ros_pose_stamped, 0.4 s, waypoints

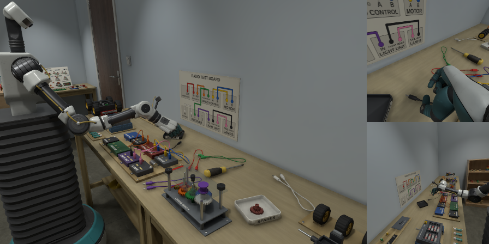R 609 -491 70, 46 24 -86, 46 -89 0, 8, tips 18 30 107, 18 64 108, 6 44 74, -10 40 66, -21 39 59. Base. Camera -31 -1528 533, 53 79 -31, 83 -56 -3
pose: {position: {x: 0.6089, y: -0.4915, z: 0.0705}, orientation: {x: -0.936, y: -0.228, z: -0.260, w: 0.065}}
gripper: {position: 0.0082}
thumb: {thumb_x: 0.0175, thumb_y: 0.0305, thumb_z: 0.1067}
index: {index_x: 0.0176, index_y: 0.0637, index_z: 0.1077}
middle: {middle_x: 0.0065, middle_y: 0.0436, middle_z: 0.0738}
ring: {ring_x: -0.0101, ring_y: 0.0399, ring_z: 0.0662}
little: {little_x: -0.0213, little_y: 0.0394, little_z: 0.0591}
base: {forward: 0.0000, left: 0.0000, turn_left: 0.000}

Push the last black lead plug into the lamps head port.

pose: {position: {x: 0.6088, y: -0.4903, z: 0.0438}, orientation: {x: -0.936, y: -0.228, z: -0.260, w: 0.064}}
gripper: {position: 0.0085}
thumb: {thumb_x: 0.0176, thumb_y: 0.0304, thumb_z: 0.1067}
index: {index_x: 0.0176, index_y: 0.0634, index_z: 0.1076}
middle: {middle_x: 0.0064, middle_y: 0.0438, middle_z: 0.0732}
ring: {ring_x: -0.0101, ring_y: 0.0398, ring_z: 0.0662}
little: {little_x: -0.0210, little_y: 0.0395, little_z: 0.0591}
